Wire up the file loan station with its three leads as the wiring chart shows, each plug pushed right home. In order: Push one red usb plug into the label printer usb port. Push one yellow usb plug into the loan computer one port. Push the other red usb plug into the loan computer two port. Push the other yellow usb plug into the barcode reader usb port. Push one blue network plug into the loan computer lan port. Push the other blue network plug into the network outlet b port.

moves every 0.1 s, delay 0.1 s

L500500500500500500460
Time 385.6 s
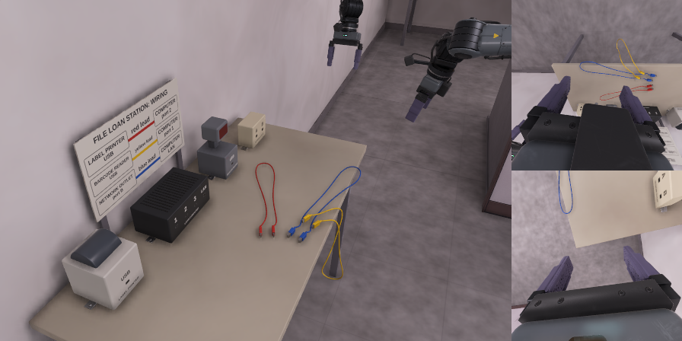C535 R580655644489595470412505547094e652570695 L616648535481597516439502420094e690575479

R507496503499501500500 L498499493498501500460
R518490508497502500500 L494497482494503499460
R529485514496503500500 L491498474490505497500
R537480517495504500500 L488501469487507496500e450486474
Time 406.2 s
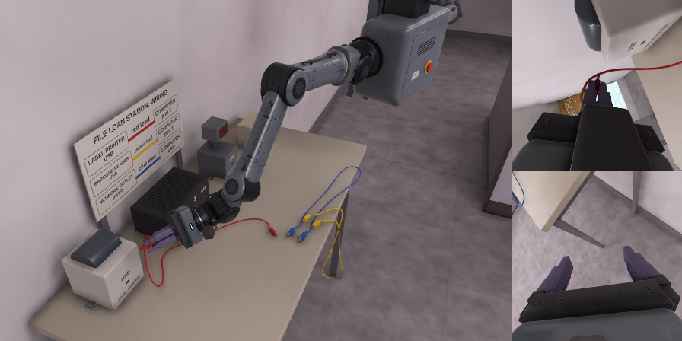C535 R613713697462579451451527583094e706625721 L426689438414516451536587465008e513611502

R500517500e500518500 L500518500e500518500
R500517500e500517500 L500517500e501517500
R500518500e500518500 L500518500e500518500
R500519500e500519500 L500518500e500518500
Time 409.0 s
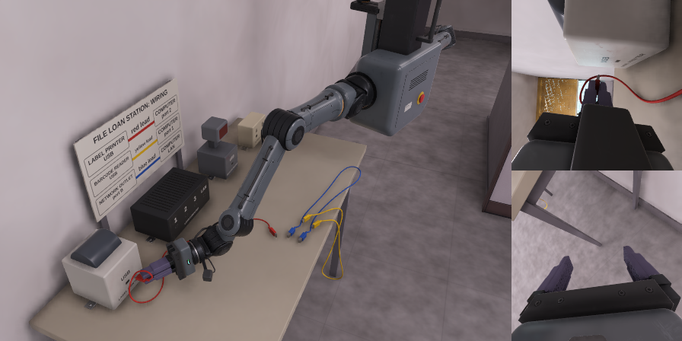C535 R613740697462579451451527583094e707651721 L421711433416505446509600495008e514642501

hold
hold
hold
L499509501
L498517502499500499500
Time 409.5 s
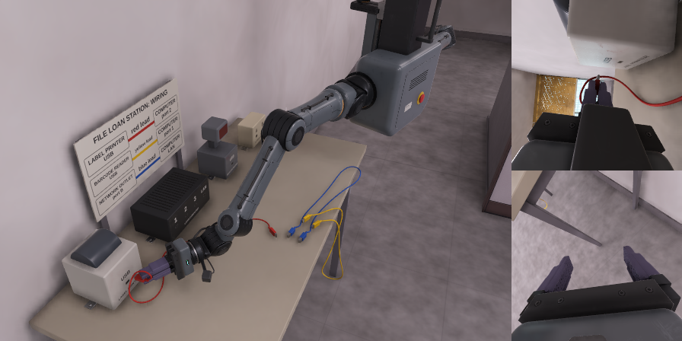C535 R613740697462579451451527583094e707651721 L421710432416505445507600497008e514642501

L496521504499500498500
L493519505
L492513504
L492507503
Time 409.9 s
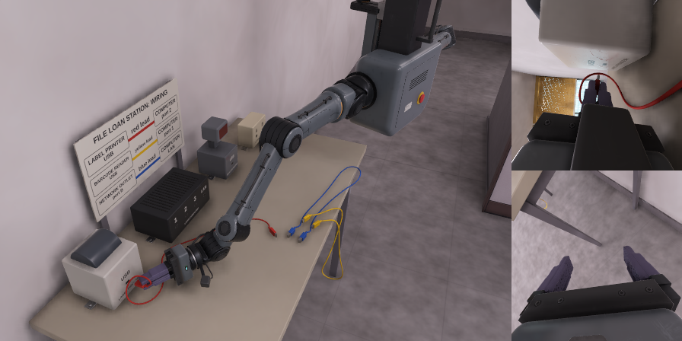C535 R613740697462579451451527583094e707651721 L419718434416506446509600496008e512650502

L494503503
L495500503
L496500502
L496500502
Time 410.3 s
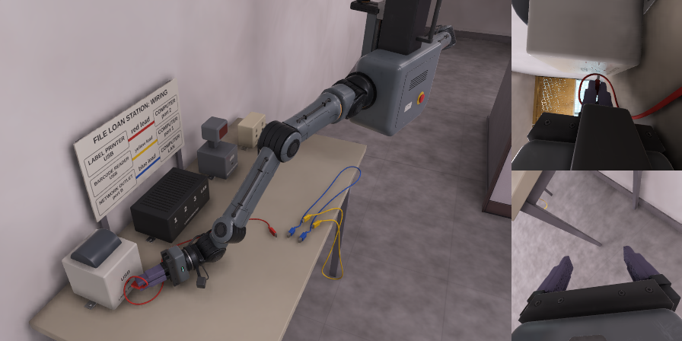C535 R613740697462579451451527583094e707651721 L416720435416506445509600496008e512652502

L496500502
L495500502500501500500
L495500502
L495500503501501501500
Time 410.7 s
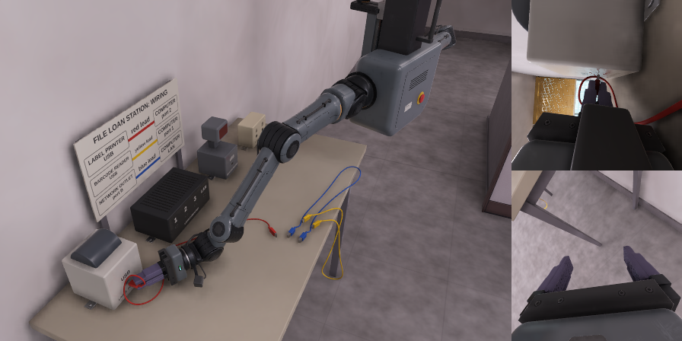C535 R613740697462579451451527583094e707651721 L415720436416506446509600496008e512653503

L494500503501501502500
L493500503501502502500
hold
L494499503
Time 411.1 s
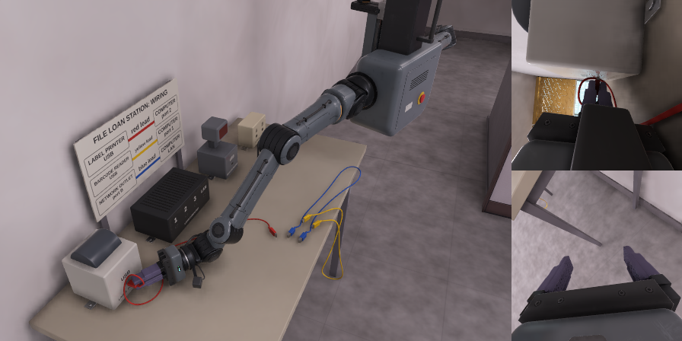C535 R614740696462579451451527583094e707652721 L414720436416504446507600496008e511655503

hold
hold
L492500503
L490500504
L489500504502502501500
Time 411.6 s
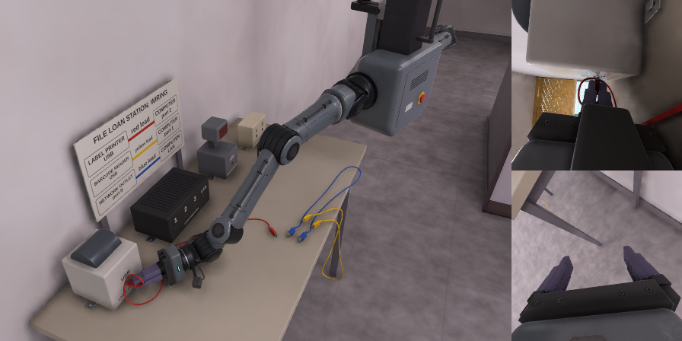C535 R614740696462579451451527583094e707652721 L414720436416504446507600496008e511655503

L488500505
L487500505501502501500
L488500505501502501500
hold
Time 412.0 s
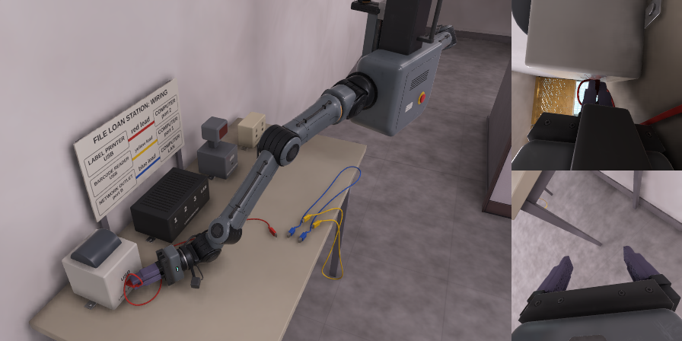C535 R614740696462579451451527583094e707652721 L413720436416504447506600497008e511656503

L488501504
L490500504
L492500503
hold
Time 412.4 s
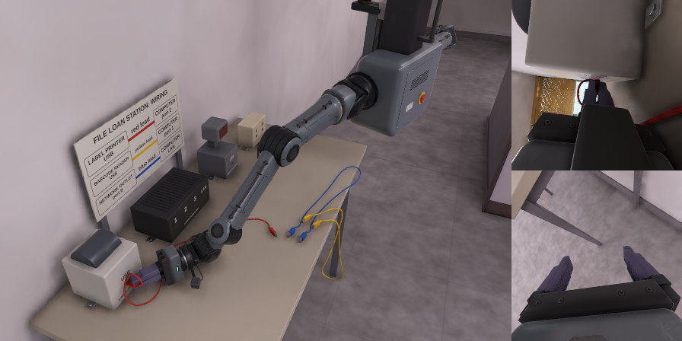C535 R614740696462579451451527583094e707652721 L413720436415504447506600497008e511656503

hold
hold
hold
L497500502500501500500
L501501500500500500516
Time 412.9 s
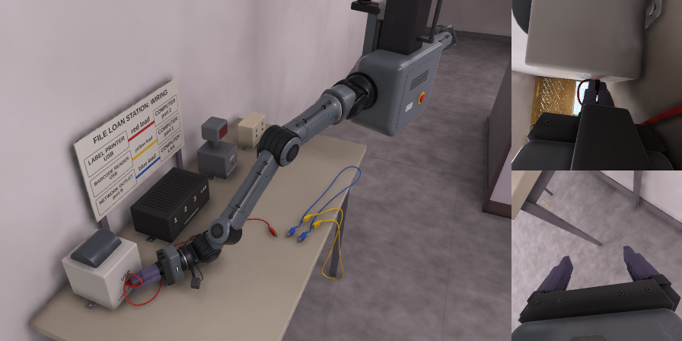C535 R614740696462579451451527583094e707652721 L413720436415504447506600498008e511656503

L501501500
hold
hold
hold
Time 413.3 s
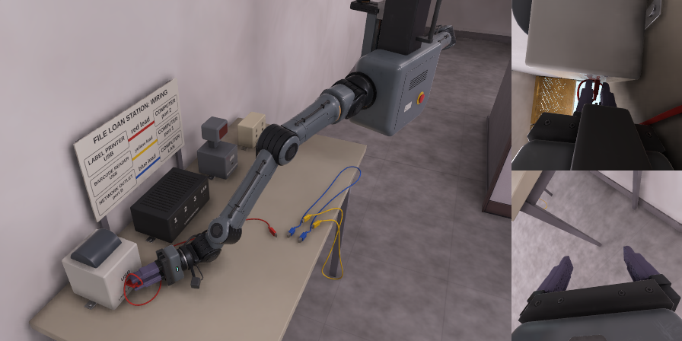C535 R613740697462579451451527583094e707651721 L413720436415504447506600498024e511656503

hold
L502500501
L507499504
L512498508
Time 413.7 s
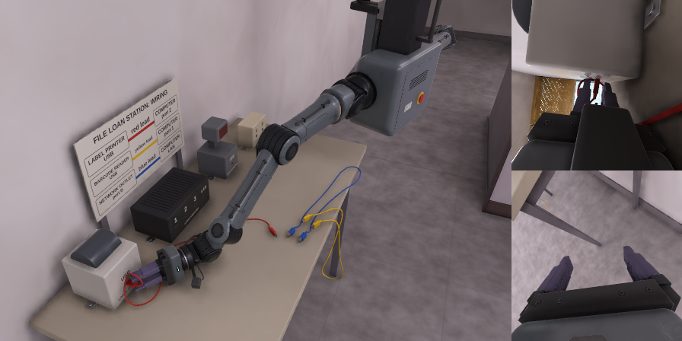C535 R613740697462579451451527583094e707652721 L414720437415504447506600498024e511655503

L518493511
L521487512
L521475508
L518468504
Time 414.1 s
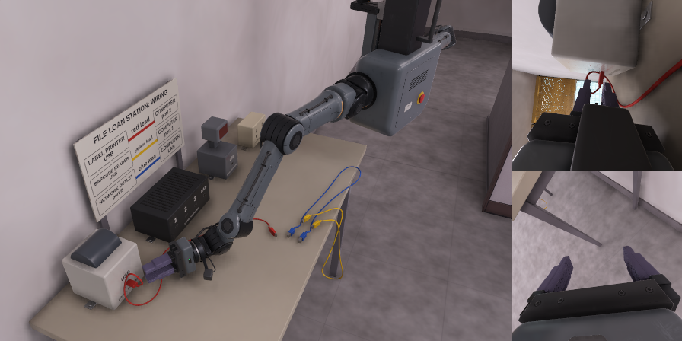C535 R613740697462579451451527583094e707652721 L422716441415504447506600498024e513646501

L510477501
L502492500
hold
hold
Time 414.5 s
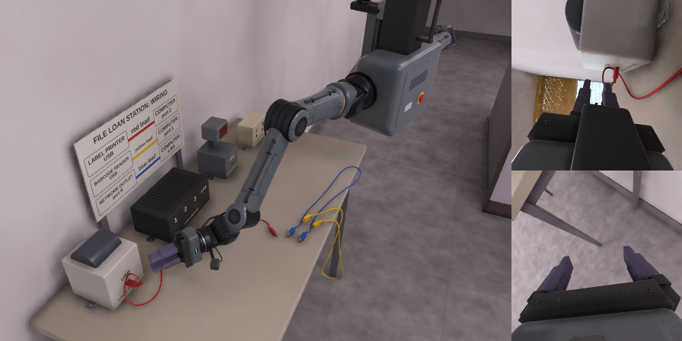C535 R613740696462579451451527583094e707652721 L426708442415504447506600498024e516635501

hold
R500497500 L500497499
R500493500e500494500 L500493500e501493499
R500489500e500489500 L500488500e501488499
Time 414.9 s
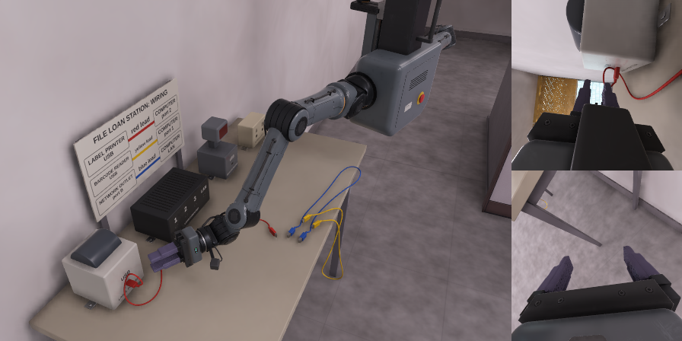C535 R613739697462579451451527583094e707651721 L426708442415504447506600498024e516635501

R499485501e499484501 L500485500e500485500
R500481500e500481500 L500482500e500481500
R500477500e501477499 L500476500e501477500
R500475500e501477499 L500474500e502475500
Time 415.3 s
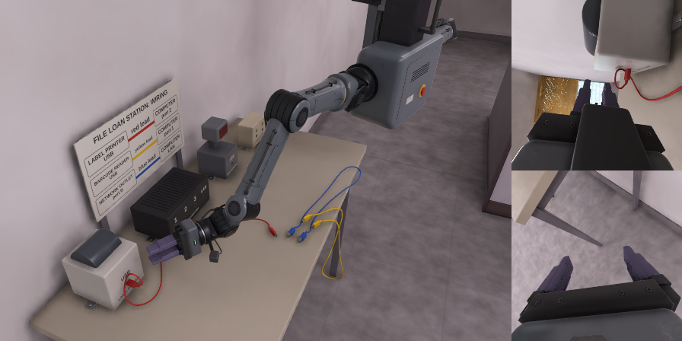C535 R613731697462579451451527583094e707644721 L426700442415504447506600498024e516628501

R501478499e501479499 L500478500e501478500
R500480500e500481500 L500480500e500481500
R500481500e500481500 L500481500e500481500
R500481500e500481500 L500481500e500481500
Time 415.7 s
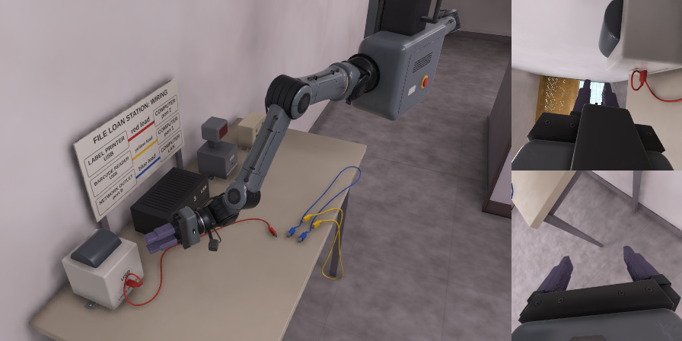C535 R613721697462579451451527583094e707635721 L426690442415504447506600498024e516618501

R500482500e499482500 L500482500e499482500
R499480500e500480500 L500480500e500480500
R499481500e500481500 L500481500e500481500
R501483500e500482500 L499482500e500482500
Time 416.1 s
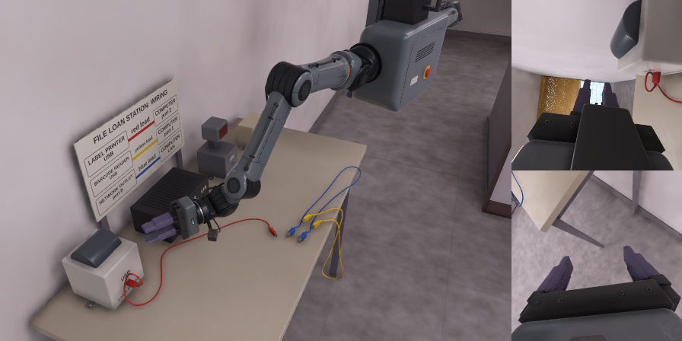C535 R613712697462579451451527583094e707626721 L426681442415504447506600498024e516609501

R500481500e500481500 L500481500e500481500
R500480500e500480500 L500480500e500480500
R500480500e500480500 L500480500e500480500
R500481500e500480500 L500481500e500481500
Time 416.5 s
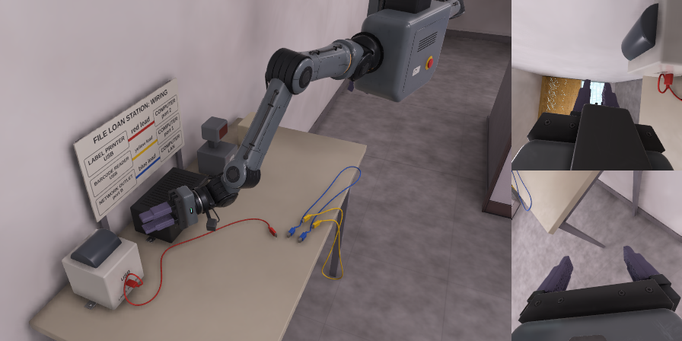C535 R613704697462579451451527583094e707617721 L426672442415504447506600498024e516601501

R500482500e500482500 L500482500e500482500
R500483500e500483500 L500483500e500483500
R500483500e500483500 L500483500e500483500
R500484500e500484500 L500484500e500484500
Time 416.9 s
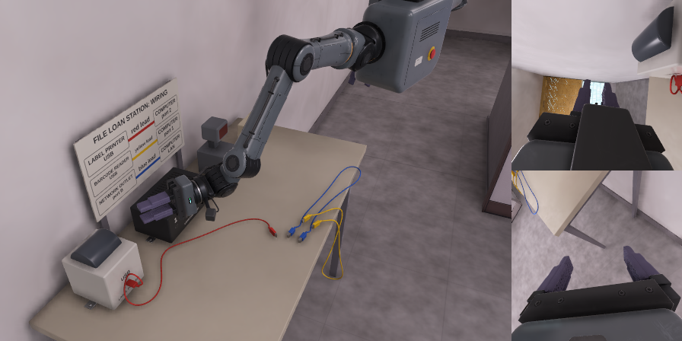C535 R613696697462579451451527583094e707609721 L426664442415504447506600498024e516592501

R500484500e500484500 L500484500e500484500
R500483500e500484500 L500484500e500484500
R500483500e500483500 L500483500e500483500
R500483500e500483500 L500483500e500483500
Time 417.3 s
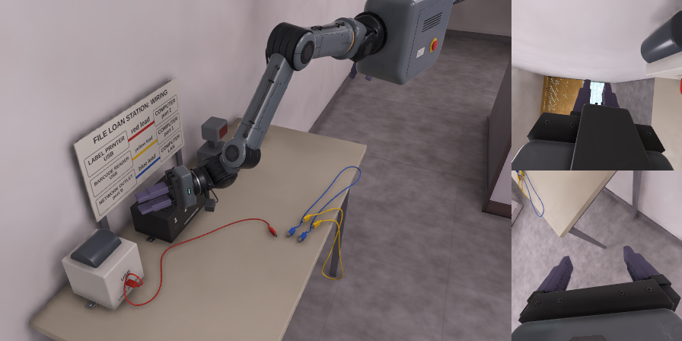C535 R613688697462579451451527583094e707602721 L426657442415504447506600498024e516585501

R500484500e500484500 L500484500e500484500
R500484500e500484500 L500484500e500484500
R500484500e500484500 L500484500e499484500
R500486500e499485501 L500486500e498485500
